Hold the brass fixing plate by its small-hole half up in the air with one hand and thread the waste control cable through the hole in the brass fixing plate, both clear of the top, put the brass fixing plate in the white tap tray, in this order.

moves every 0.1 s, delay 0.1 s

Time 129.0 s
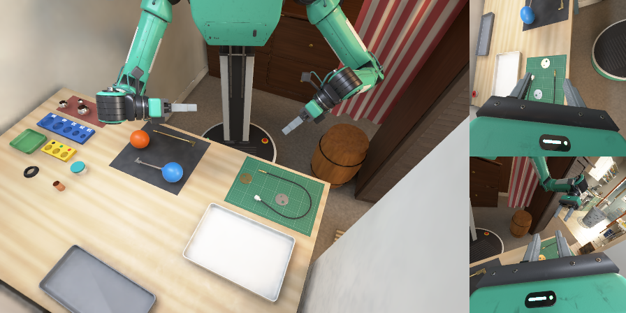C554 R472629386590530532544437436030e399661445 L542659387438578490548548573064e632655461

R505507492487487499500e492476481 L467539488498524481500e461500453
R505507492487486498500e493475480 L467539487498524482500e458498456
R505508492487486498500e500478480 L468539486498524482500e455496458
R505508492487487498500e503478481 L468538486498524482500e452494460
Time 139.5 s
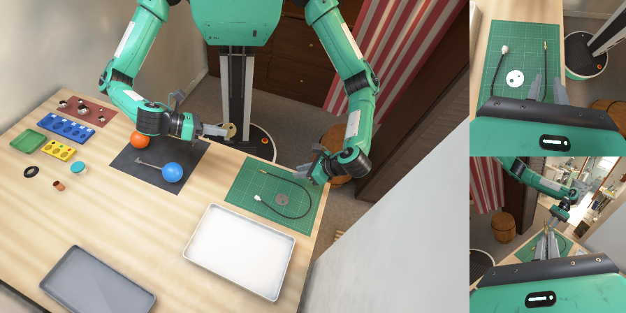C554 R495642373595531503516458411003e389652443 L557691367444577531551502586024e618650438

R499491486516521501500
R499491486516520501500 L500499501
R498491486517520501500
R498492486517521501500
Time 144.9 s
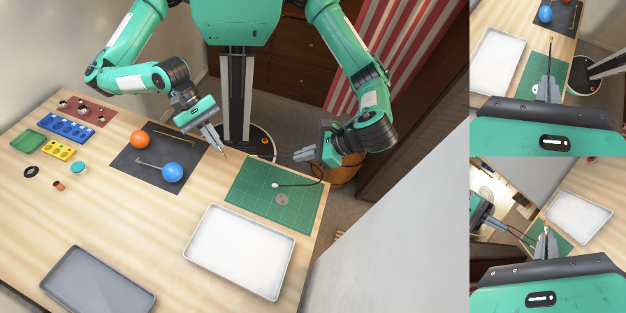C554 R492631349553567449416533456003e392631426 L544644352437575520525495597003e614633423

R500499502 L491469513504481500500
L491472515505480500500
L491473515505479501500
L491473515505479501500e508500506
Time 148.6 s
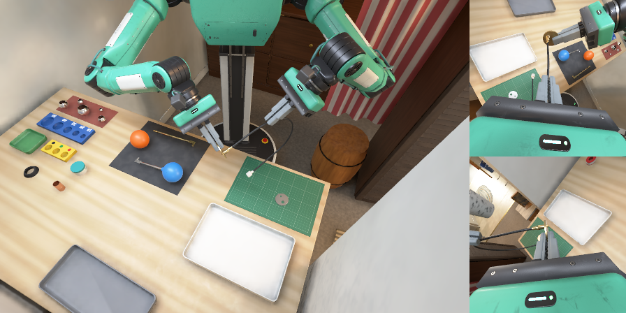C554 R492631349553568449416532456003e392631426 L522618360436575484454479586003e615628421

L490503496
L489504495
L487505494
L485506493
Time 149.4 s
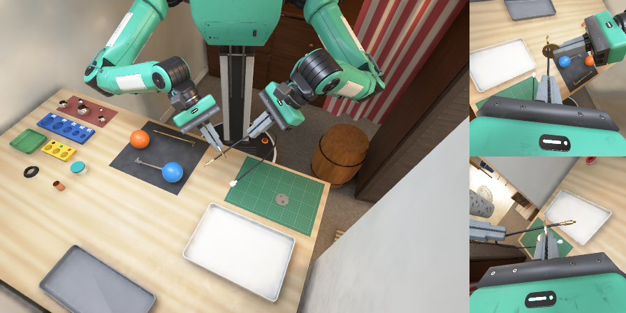C554 R492631349553568449416532456003e392631426 L510623353436575484454479586003e606629416

L483506491
L484506491
L486505492
L490503495
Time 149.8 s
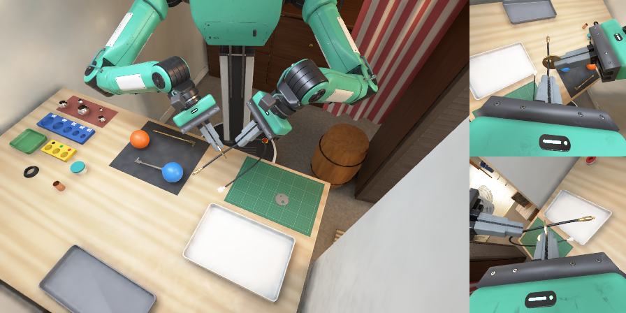C554 R492631349553568449416532456003e392631426 L503626349436575484454480586003e599630413

L493502498
hold
L500499500
hold
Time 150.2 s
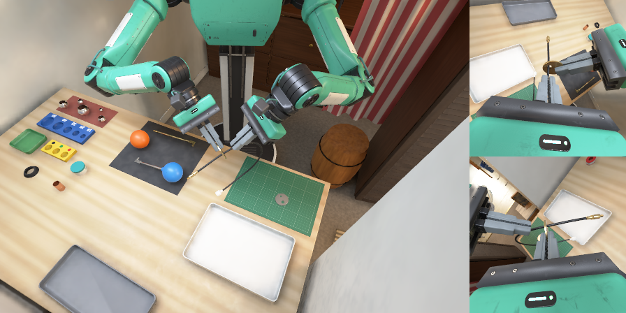C554 R492631349553568449416532456003e392631426 L501627347436575484454480586003e596630412

R500499501
hold
R500499500
R502500497500498501500 L502500498501499501500
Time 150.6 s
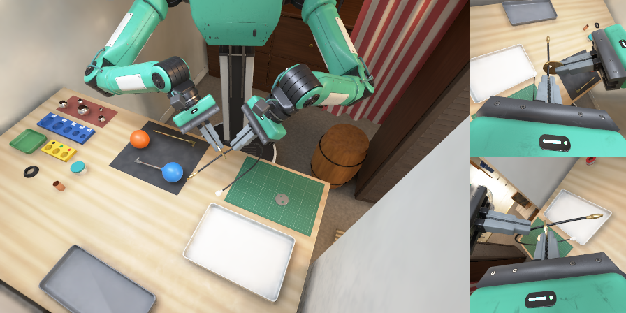C554 R492631349553568449416532456003e392631426 L501627347436575484454480586003e596629412

R504501491500496502500 L504502492501497501500
R508504481500493503500 L508505483502494502500e495503499
R511506472500491504500 L511507475504491502500e494503499
R514508465500488505500 L514509468505488503500
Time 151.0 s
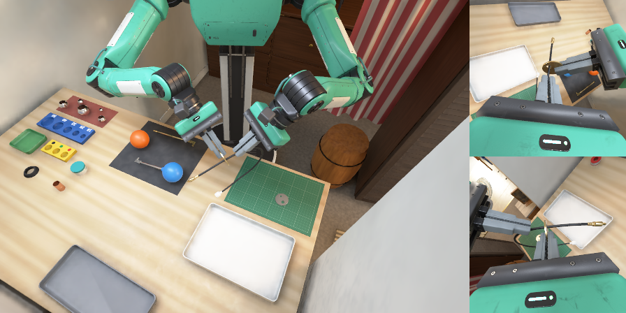C554 R494632343554570453419529449003e395630423 L503629342436574482449476583003e596630412

R515509461500486506500 L516510463504487504500
R515510460499486506500 L517511462504486504500
R515510460498486506500 L516511463504486504500
R514512462498487506500 L514511466504487504500
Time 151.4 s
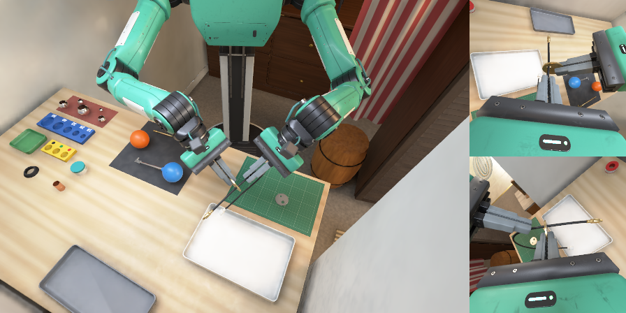C554 R500637325557574465429523434003e409624414 L510634325436572475436467570003e594630411

R513515466498489506500 L512514469503488504500
R508521475497492505500 L508520477502491503500
R503527485497494504500 L504527486501493502500
R497533496497497503500 L498533496
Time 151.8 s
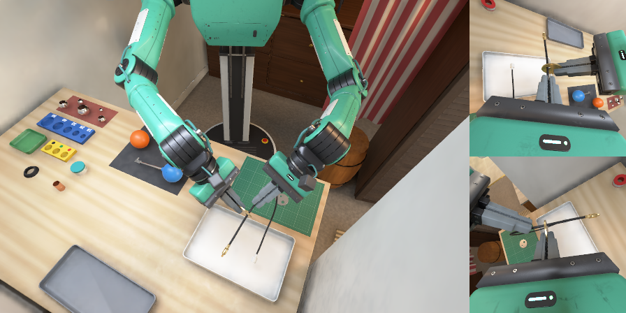C554 R505645311556578471438516423003e427617408 L514643313436570469428460557003e590630410

R492537505497499503500 L492537504
R487539510497500502500 L488539510
R485538512497500502500 L485538512e490522509
R483537513497500502500 L483536514
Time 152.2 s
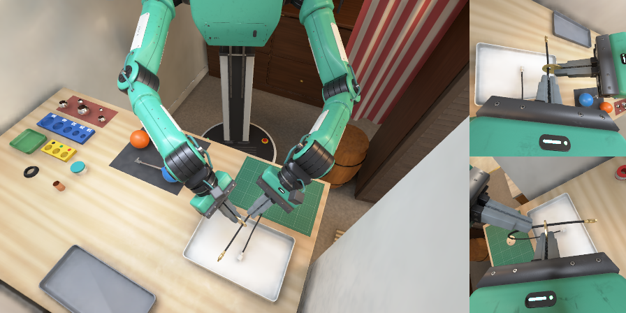C554 R502662313553579469440510421003e426624410 L511659315437570467427460556003e589637413

R482536515497500502500 L483535514
R482534515497500502500 L483534514
R483531514498500502500 L483532514
R483529514498500502500e490519513 L483530514
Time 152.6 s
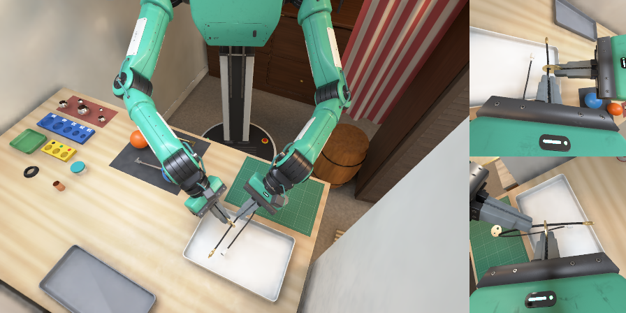C554 R495677318551579466439504421003e417634416 L503675320437570468427460556003e586646418

R484528513498500502500e490518514 L484528513500499500500
R485527513498500501500 L485526513
R486525512 L486525512
R486522511499500501500 L488522510
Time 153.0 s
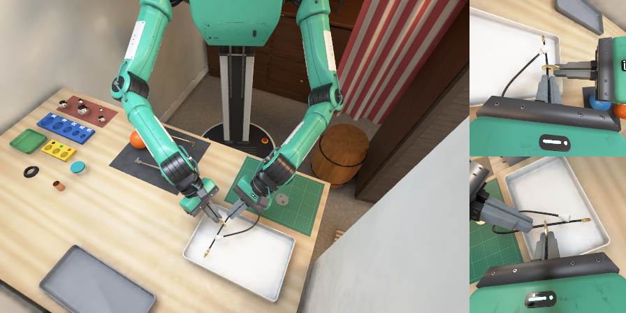C554 R488690324549579464439501421003e411641422 L497687325437570467427460555003e583652422

R489519510 L490519510
R491517508 L492516508
R493514506 L494513506
R496511505 L496511504
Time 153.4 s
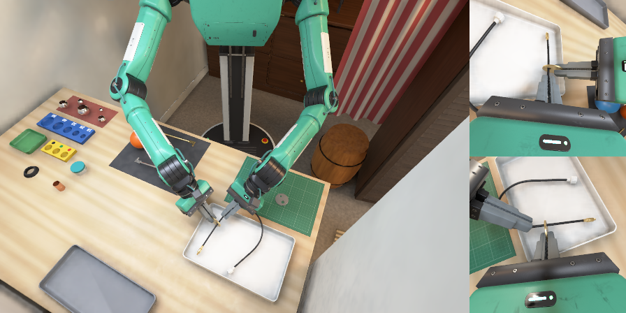C554 R483698327548579463439500421003e407645426 L492696329437570467427460556003e580656424

R498509503 L498509503
R499506502 L500505502
R500503502 L501502502
L501500501
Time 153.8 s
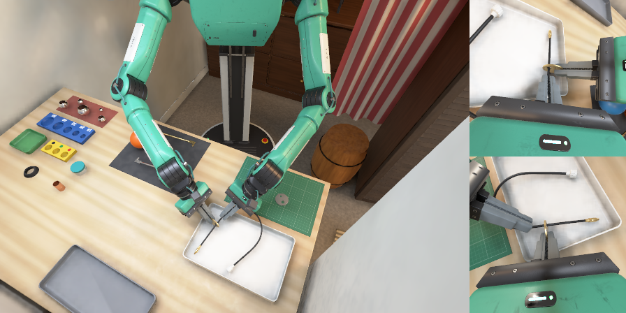C554 R482702328549579463439500420003e407647428 L491699329437570467427460556003e579657425

hold
hold
L500499501
hold
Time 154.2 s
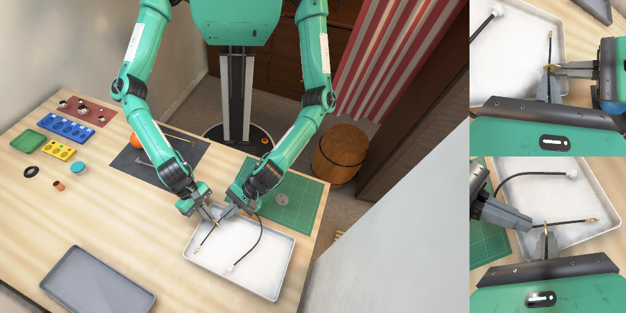C554 R482702328549579463439500421003e407647428 L491700329437570467427460556003e578657425

hold
hold
hold
hold
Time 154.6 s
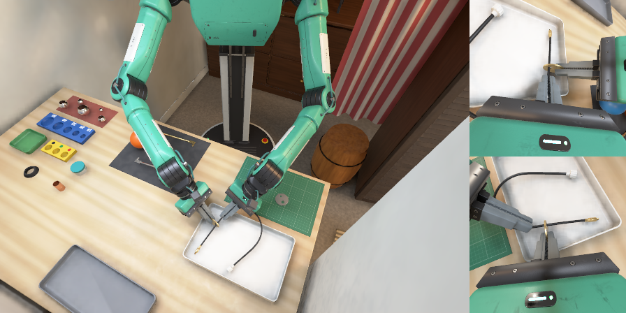C554 R482702328549579463439500421003e407647428 L491700330437570467427460556003e578657425

hold
hold
hold
hold
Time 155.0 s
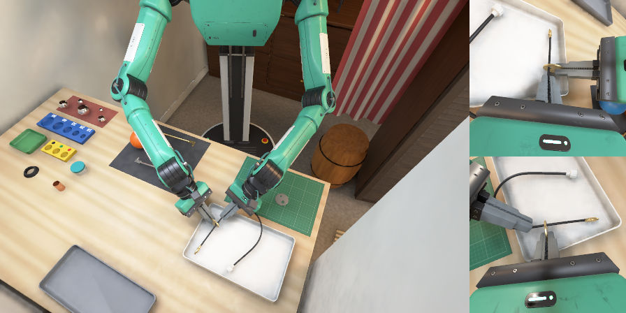C554 R482702328549579463439500421003e407647428 L491700330437570467427460556003e578657425

hold
hold
hold
hold
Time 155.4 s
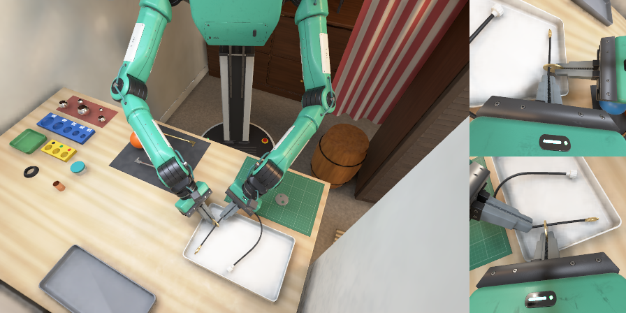C554 R482702328549579463439500421003e407647428 L491700330437570467427460556003e578657425

hold
hold
hold
L500499501500500500514
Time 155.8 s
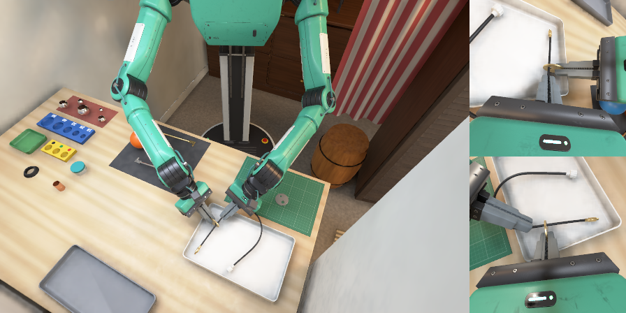C554 R482702328549579463439500421003e407647428 L491700330437570467427460556003e578657425

hold
hold
hold
hold
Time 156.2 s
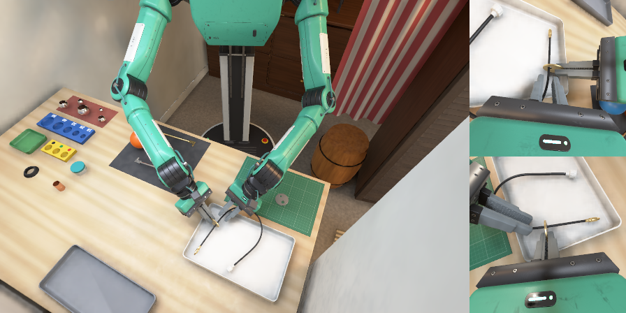C554 R482702328549579463439500421003e407647428 L491700330437570467427460556017e578657425

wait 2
L502497502
L505493503
R501502502499500502500 L510486506
R501502502496500504500 L514479509
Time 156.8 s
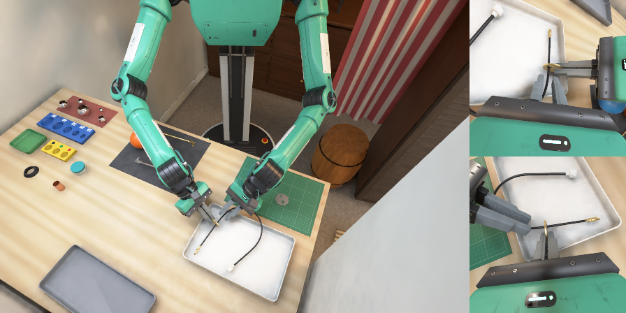C554 R482702328549579463439500420003e407647428 L492699330437570467427460556017e580657425

R501503503493500507500 L516471511e518499503
R502503504490500509500 L516465511
R502503504488500510500 L516464511
R502503504488500510500 L514465511
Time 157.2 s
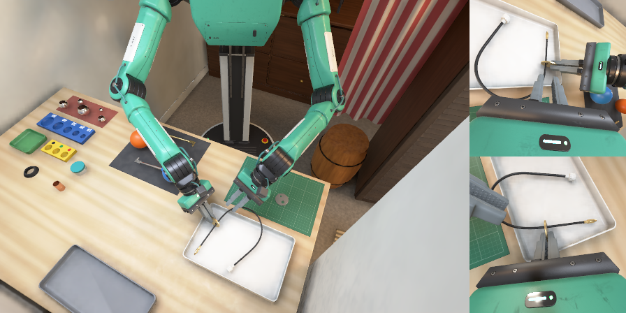C554 R483702328542578454440486422003e405648429 L499687334437570467427460555017e589657427

R502503504491500508500 L510472509
R502503503494500506527 L507481506
R501503503497500504500 L504491503
hold
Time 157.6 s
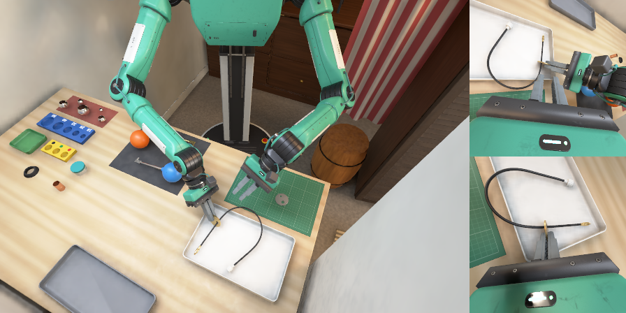C554 R483702329532574442442467425006e404650431 L503675337437570467427460555017e595654427

hold
L499498502
R499496503
R498493505
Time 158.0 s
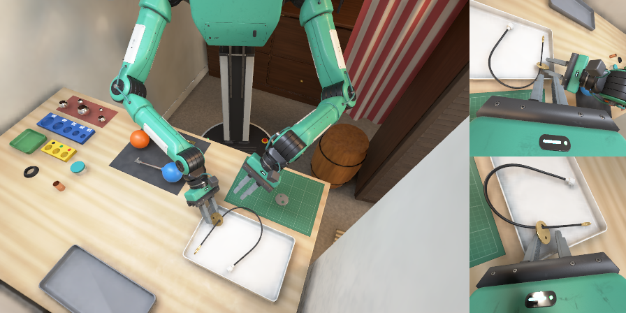C554 R484703329531575441443466426030e404650431 L504675337437570467427460555017e596654427

R495487508
R493481511
R491472510 L500499501
R490463508
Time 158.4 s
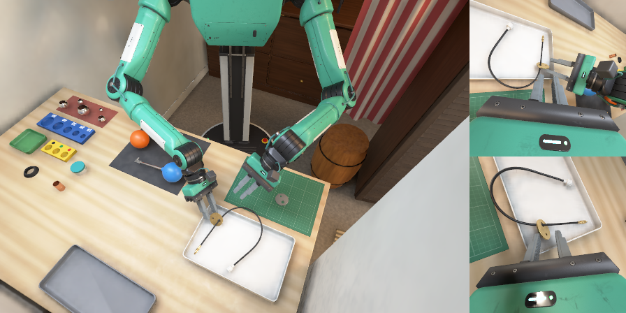C554 R482698332531575441443466426030e400649432 L504675337437570467427460555017e596654427

R490457504
R490455502
R492463501
R495474501
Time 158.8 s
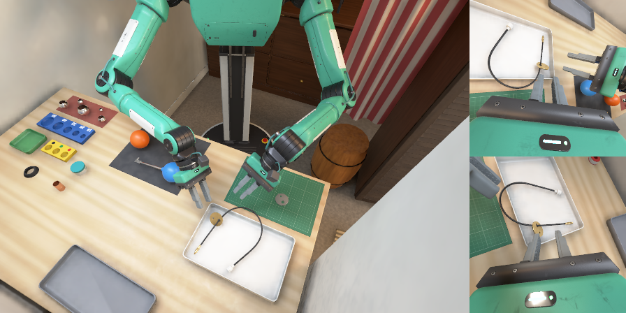C554 R477681334531575441443466426030e393643432 L504675337437570467427460555017e596654427

R497486501
hold
R500499501
hold
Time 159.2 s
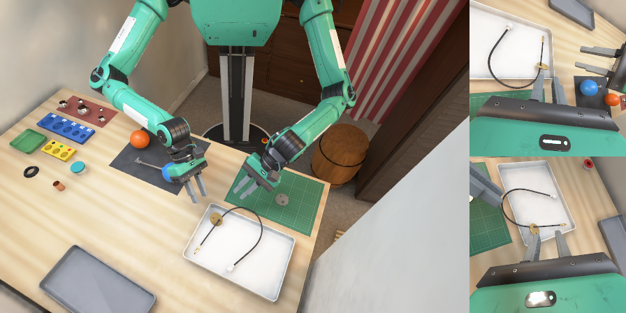C554 R476674334531575441443466426030e391640431 L504675337437570467427460555017e596654427

hold
hold
hold
hold
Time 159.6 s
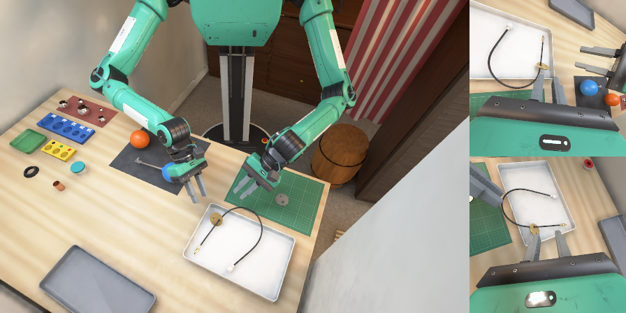C554 R476674334531575441443466426030e391640431 L504675337437570467427460555017e596654427

hold
hold
hold
hold
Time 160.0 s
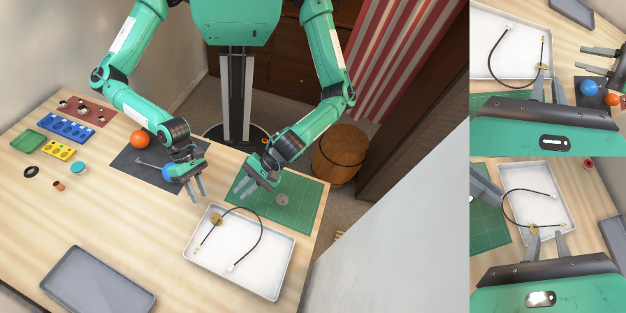C554 R476674334531575441443466426030e391640431 L504675337437570467427460555017e596654427

done
